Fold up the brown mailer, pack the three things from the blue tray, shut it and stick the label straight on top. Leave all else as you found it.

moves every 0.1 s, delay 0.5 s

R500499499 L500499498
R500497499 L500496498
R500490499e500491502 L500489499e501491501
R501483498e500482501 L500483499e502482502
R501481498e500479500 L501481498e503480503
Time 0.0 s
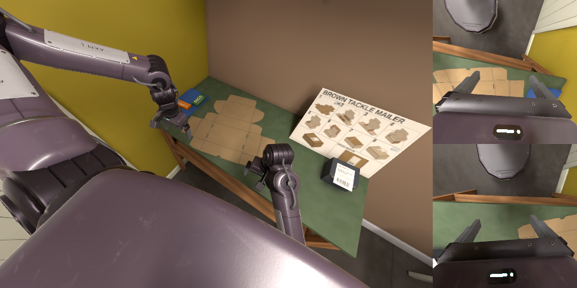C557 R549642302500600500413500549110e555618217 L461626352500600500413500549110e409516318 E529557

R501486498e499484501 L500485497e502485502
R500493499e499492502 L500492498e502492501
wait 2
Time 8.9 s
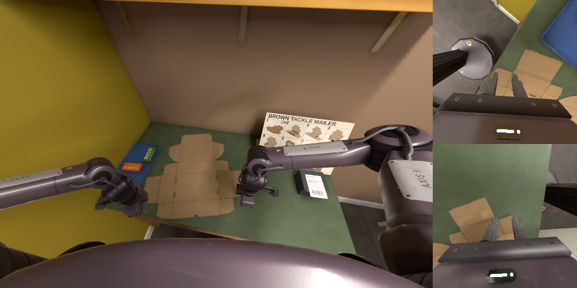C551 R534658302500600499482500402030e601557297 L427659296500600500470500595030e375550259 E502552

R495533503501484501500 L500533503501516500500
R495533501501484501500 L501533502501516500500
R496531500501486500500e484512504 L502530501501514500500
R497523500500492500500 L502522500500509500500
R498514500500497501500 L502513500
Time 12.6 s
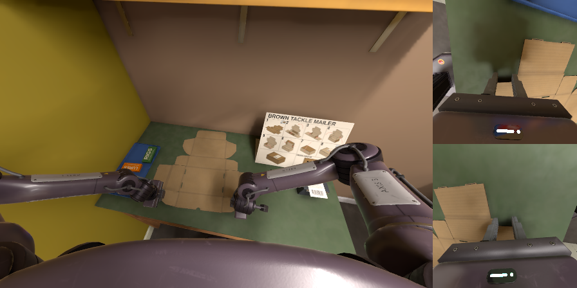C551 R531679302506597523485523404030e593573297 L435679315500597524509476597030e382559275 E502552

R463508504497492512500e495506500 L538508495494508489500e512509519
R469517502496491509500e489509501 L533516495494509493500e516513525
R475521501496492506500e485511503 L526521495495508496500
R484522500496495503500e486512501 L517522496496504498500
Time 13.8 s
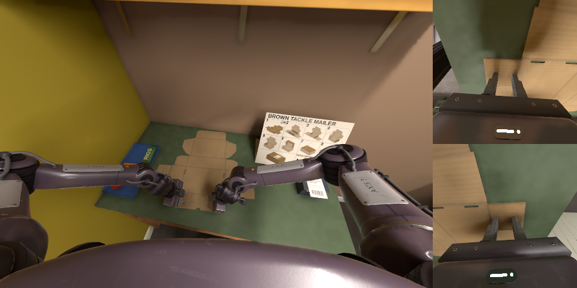C551 R501680306474596512488509401030e586576298 L464680311528596505512491599030e391564285 E502552

R537496524498499494500e514483498 L471496532500502507500
R532502533498498496500 L479502539498502505500
R526504537498497496500 L486504541498502504500
R520506539498497496500 L492505542499503504500e523500530
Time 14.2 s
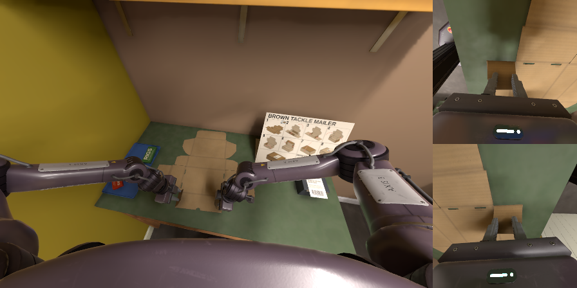C551 R510670305478597511488509401030e594570297 L455670312525597505513491599030e385558280 E502552

R515506540498498497500 L496506542499503504500
R513506540498498497500 L497506543499502504500
R513507540498498497500 L498506542499502504500
R513507541499498497500e473500513 L499506543500502504500
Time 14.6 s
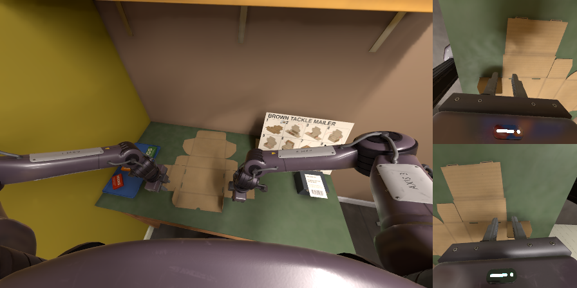C551 R525666312488599509490507401030e599562297 L443666322514599505516493599030e386555283 E502552

R514507541499498497500 L498506542500502504500
R514506540499498497500 L497507541499502504500
R512505536498498497500 L497506538499502503500
R508503522 L499502524500501502500
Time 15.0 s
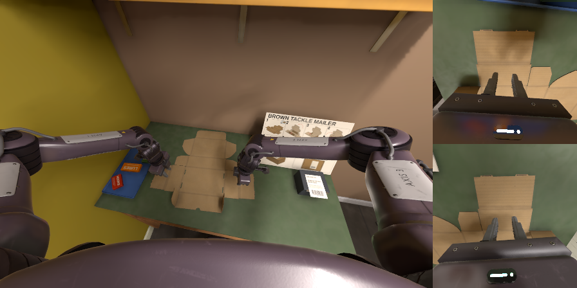C551 R533669329493600504494504400030e594561299 L440669341508600502520496598030e397556294 E502552

R503501507 L499499508
R502499499501500499500 L499498499
hold
hold
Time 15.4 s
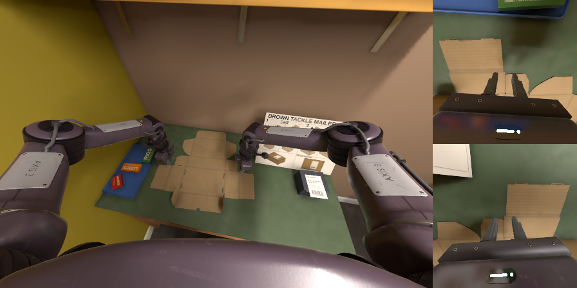C552 R539673350498600501498501400030e583562304 L438673363502600500524500597030e414560305 E502552

hold
hold
hold
R499512499 L500512497
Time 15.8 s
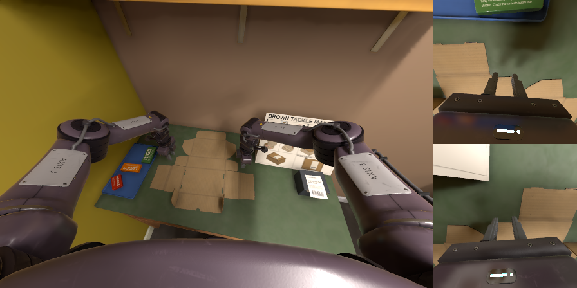C552 R541674356500600500500500400030e577563305 L438674369500600499525500597030e422563308 E502552

R498524499 L499524497
R498522499 L500522497
R499512500 L502512498
R495505499 L507504497
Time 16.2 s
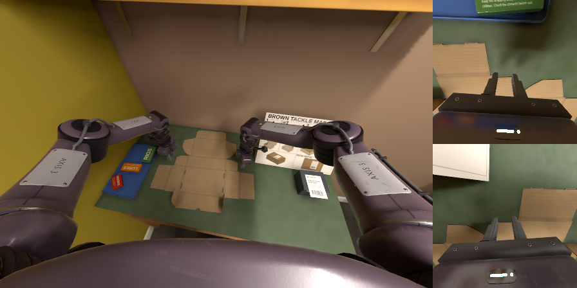C552 R541674356500600500500500400030e577563305 L438674369500600500525500597030e423563308 E502552

R490502499 L512501496
R487502499500499501500 L512501497500500500500
R489502499501499501500 L508501497501500500500
R489500499507499501500 L508500496507501498500
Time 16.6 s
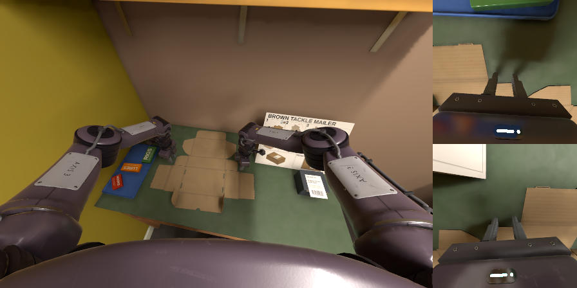C552 R540682357500600500500500400030e572568304 L438682369500600500524500597030e428569308 E502552

R488497499515500500500 L508497497514500496500
R487494499517504501500 L509495497515496495500
R486493499515510504500e518496497 L511493497513491494500
R487487500509514505500e511496498 L513487498508487494500
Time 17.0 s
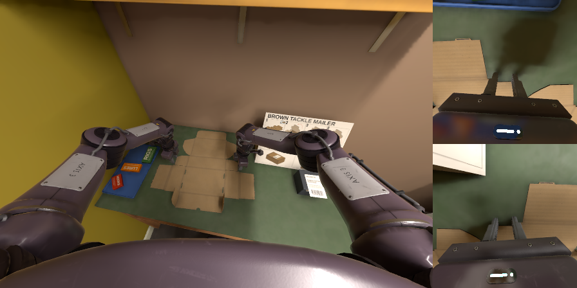C551 R539683358501600500499500400029e569570305 L440683370499600500524500597030e429570309 E502552

R487481500504514507500e507497499 L514481498503485493500
R483477500501509509500 L519476498500491492500
R477475501500502511500 L526475497498498490500
R466479503500499512500 L536480496497502488500
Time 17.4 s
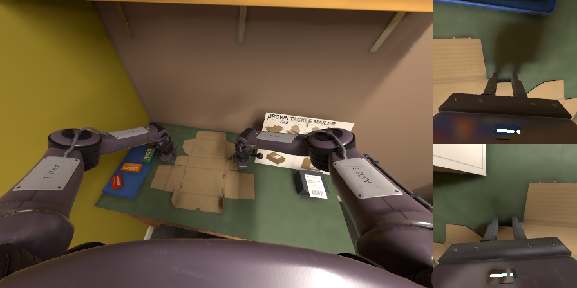C551 R539682357505599514498514401030e577568304 L440682369500599514522486597030e414567304 E502552

R458487504499497513500 L544487495496503487500
R458499504498495513500 L542499496495505488500
R462507504497493513500 L538508496494508489500
R468516501496491510500 L534515494494509492500
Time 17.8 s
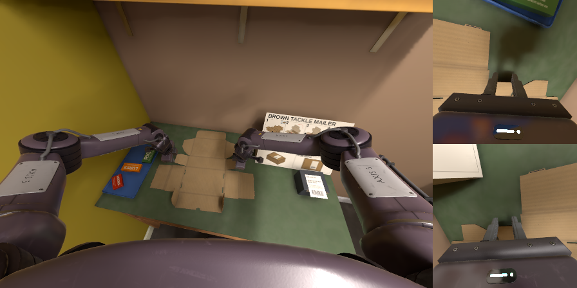C551 R537675358504597523477524405030e583565303 L442674369502597524500476597030e407564300 E502552

R474520500496491506500 L527520494495508496500
R483521500496495503500 L518521495496505498500
R490518500 L510518497497502499500
R496510499 L505510498499500500500
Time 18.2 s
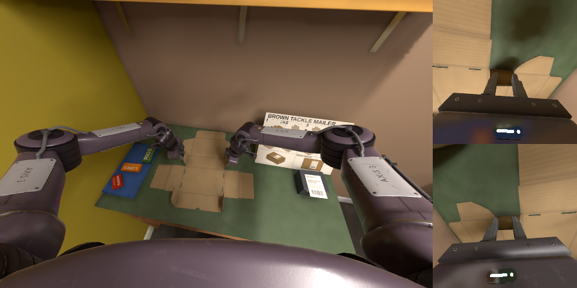C551 R523669360488597522477519404030e582565304 L456668368517597518501481598030e408564301 E502552

R500500498500500500500 L501500498
R509486497e510490503 L493486500
R520471497500500499500e526479504 L481471502
R534467496500500494500e526475504 L468466503501500506500
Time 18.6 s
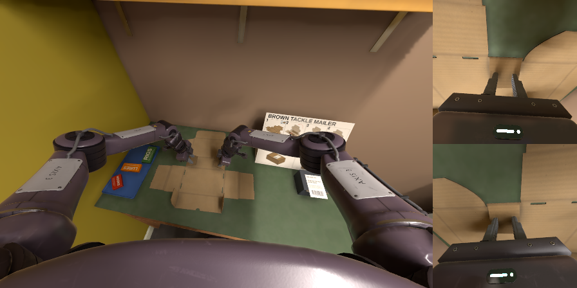C552 R509678360474596512488509401030e570571304 L470678365528596506512490599030e420570305 E502552

R540472494499500489500 L462471502502500512500
R529483495499501491500 L474482501501500510500
L490494499
R502499499 L499500499
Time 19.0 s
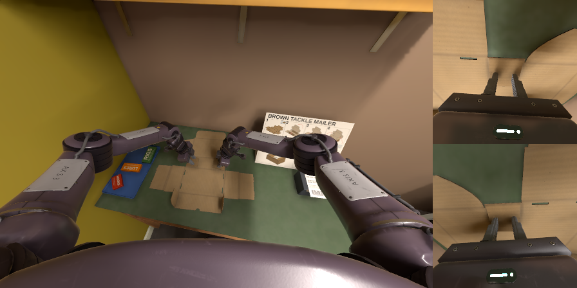C552 R509678360473596511488508401030e570571304 L470678365529596505512492599030e421570305 E502552

hold
hold
R502490498504503497540 L501483486501498500524
R503482498509507495540 L503469473501496499500
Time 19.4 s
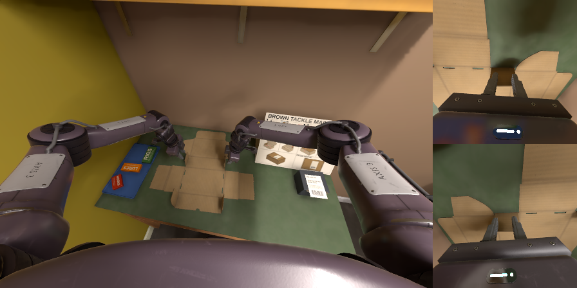C551 R523666359484598511489509401030e580562305 L456666367517598507513491599030e413561305 E502552

R500482497511509494540 L512476463501496499500
R494487496511509494540 L522492457500496499500e487499491
R488496498511508494540 L527499457500496499500e492500494
R484504500510508495540 L527500458500497499500e495504495
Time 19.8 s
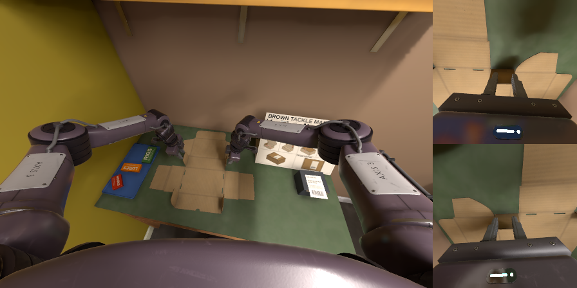C552 R523666359485598510488509401030e580561304 L456666367517598506513492599030e413561304 E502552

R486511499507506497540 L527500457500497499500
R493514498504503498531 L527500456500496499500
R498510498502501499500 L527499456500496499500
L527499456501497500500
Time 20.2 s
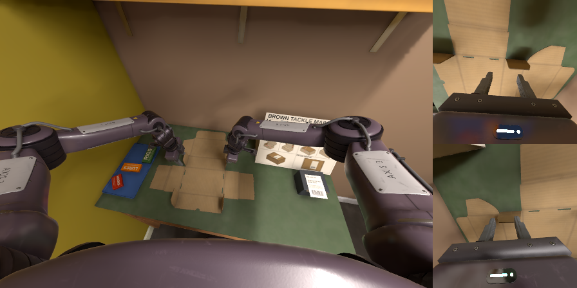C551 R522660358496596526478525406048e582559305 L461658353517598509507490599054e402557298 E502552

L527499456501497500500e508507505
L527500456500496499500
L528500458500496499500
L528503459500497499500
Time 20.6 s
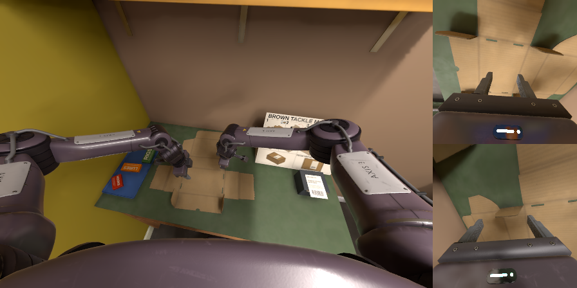C552 R517664358504593537472536411106e575562306 L472658333518598510501490599054e399560295 E502552

L532512468500497499500
L536522479500496500500
L537527488501496500500e539523511
L534527493501497499500
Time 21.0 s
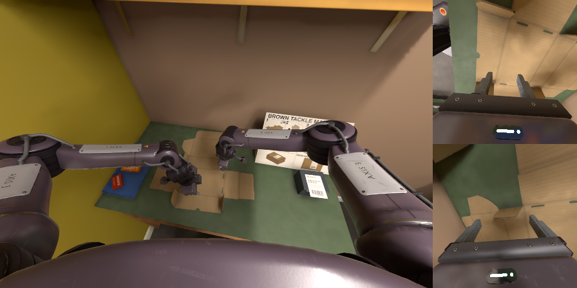C551 R516665358504593537472537411108e574563306 L482657317518598512496488599054e402563296 E502552

L521518497500498499500
L508506498
hold
hold
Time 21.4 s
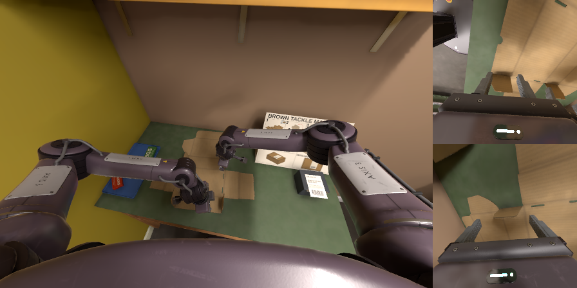C551 R516664359504593537472537411108e574563306 L498663301519597513490488599054e414573301 E502552

hold
hold
R500520498 L502501501
R499537496e485520497 L504502502
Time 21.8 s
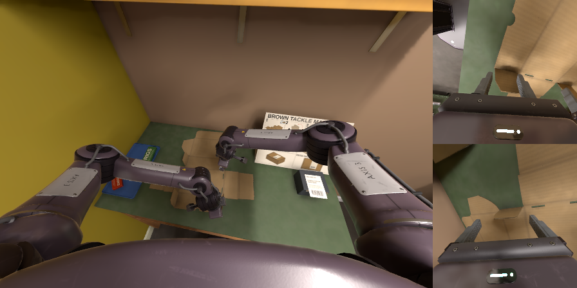C551 R516665358504593537472537411108e573563306 L507671299519597514486488598054e423579302 E502552

R498531493 L505502502
R498514492 L505500504501500499500
R500505493 L504490510505500495500
L503480518509501491500
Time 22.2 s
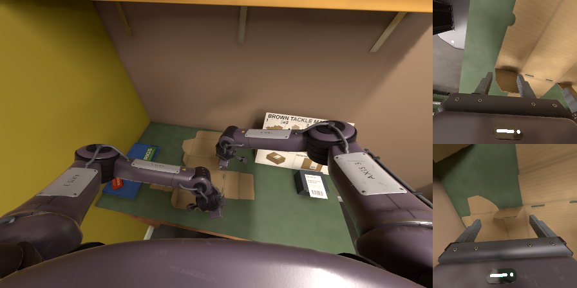C551 R516665358504593537472537411108e574563306 L507671299519597514486488598054e423579302 E502552

R500503495 L503476526511502489500
L503478530512502488500e474482496
L502487522508501492500e484487497
L499497508504501498500
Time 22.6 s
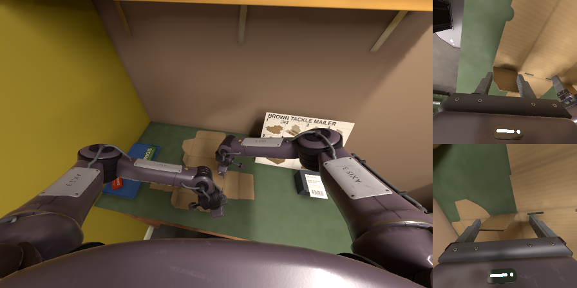C551 R516676357504593537472537411107e570569305 L509672300519597514486488598054e425579302 E502552

L496508484501503501500
L492518465500506503500
L489531464499508504500
L488540474497510505500e506510499
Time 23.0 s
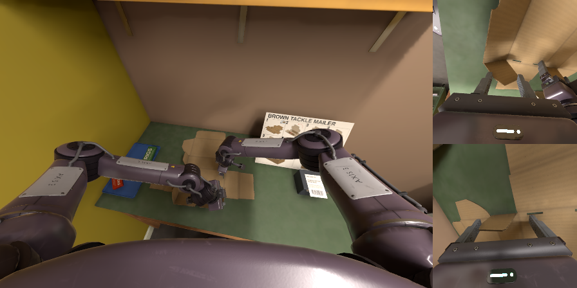C551 R516676357504592538471538412106e570569306 L511663309535590526487477596055e414574301 E502552

L491533489496512505500e510504504
L496519503497511504500e510498507
L499508513498507503500
L502500517499503501500
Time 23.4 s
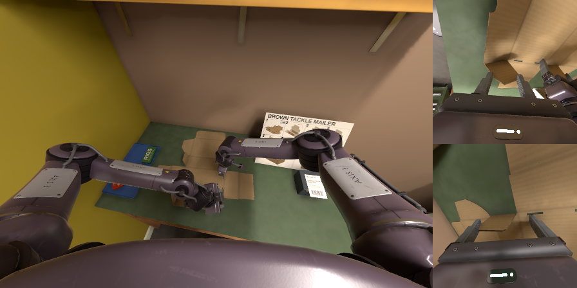C551 R516677357504593537471537412107e570569305 L509666303537590525492476597054e412575299 E502552

L502491513500503498500
L501483511500505495500
L501480513496503494500
L502481515492500493500
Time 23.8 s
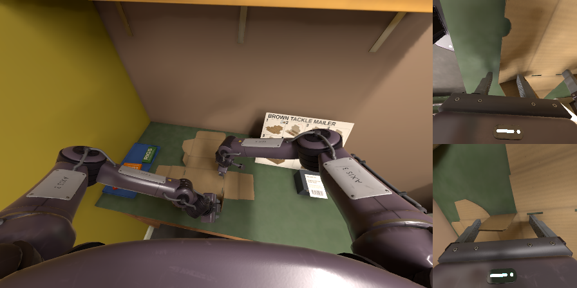C551 R516676357504593537471537411107e570569305 L505680298534593516509480598054e415577300 E502552

L503482518490499491500
L503483521489498489500
L503487523489497489500
L502492522490497489460
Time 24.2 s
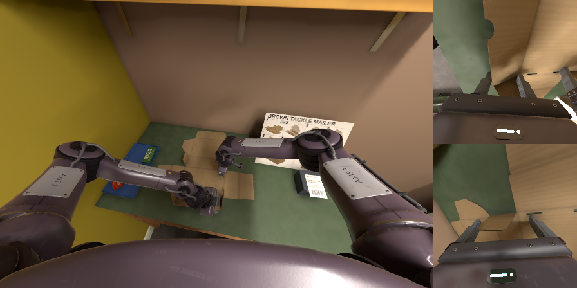C551 R516676357504593537471537412107e570569306 L505677303537592511516482597056e414574301 E502552

L501496513491498488460
R501502496500500500495 L500498504493498489460
R500497494497500500500 L499498499497499493500
R500491492493499500488
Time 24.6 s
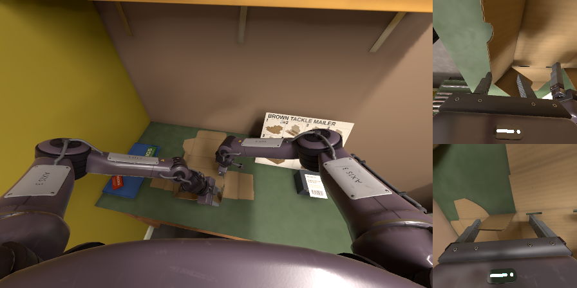C551 R516676357504593537471537412107e570569305 L506670308546589499515494599055e409570300 E502552

R500486491491499501500 L500499500500499499460
R499485489490499501490 L501500501500499500469
R499484489490500501500
R499485486488499501490 L501499504
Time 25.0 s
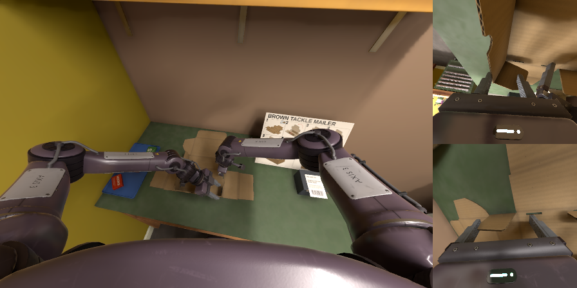C551 R516676357504593537471537412107e570569305 L507668314562577486512508599055e407571297 E502552

R501486486487496501500
R501488484487493500496 L500500504
R502489482488491500500
R501491480490491501500
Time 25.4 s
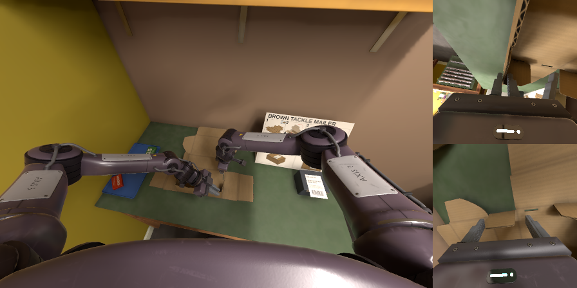C551 R516672355503596528471528408090e571566306 L506667313565575484513510599010e406571296 E502552

R501495479494493501500
R501498478497495500500
R500501478498497500500e504498500
R499504478 Le502497503
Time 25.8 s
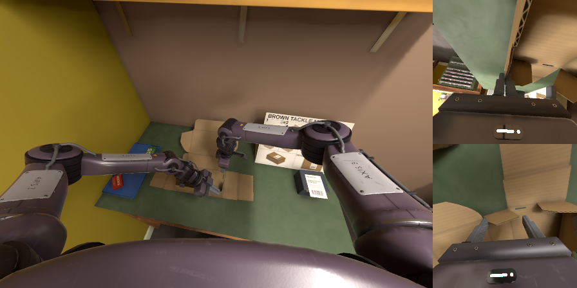C551 R516665350501600510476510403077e570563307 L507667313565575484514509599003e406571297 E502552

R499506479
R500508481
R500509484
R501510487498500500488 L500500503500498501517
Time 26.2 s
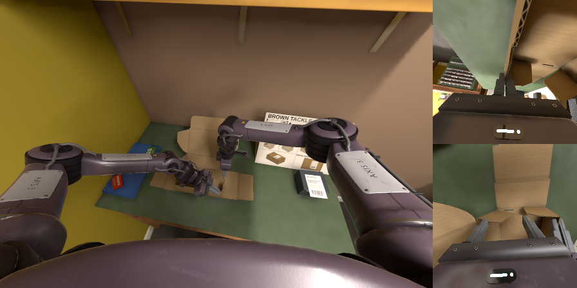C551 R516662343500600502487502401077e573561307 L506667313565575485514509599003e406571297 E502552

R501511492
R502511496
hold
hold
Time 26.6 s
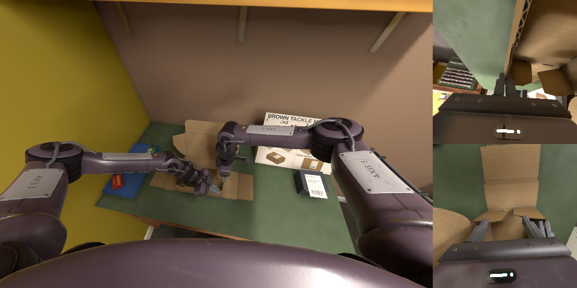C551 R515662336500600502488502401076e575561307 L507667314565575485514508599003e406571298 E502552

hold
hold
hold
hold
